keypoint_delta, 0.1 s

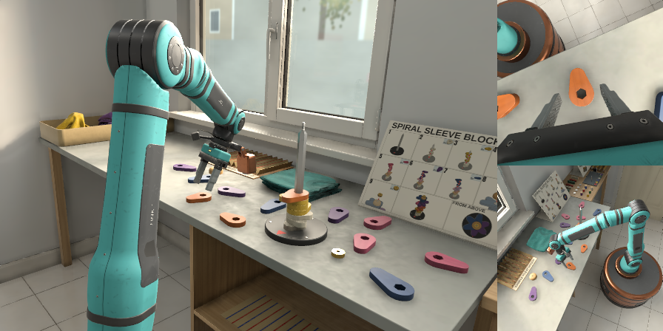R -133 414 1188, -35 91 -24, -57 0 82, 73. Base. Camera 467, 1 28 96, 100 -3 0

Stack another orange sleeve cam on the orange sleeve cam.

R501526500497501499499501501 B500500500
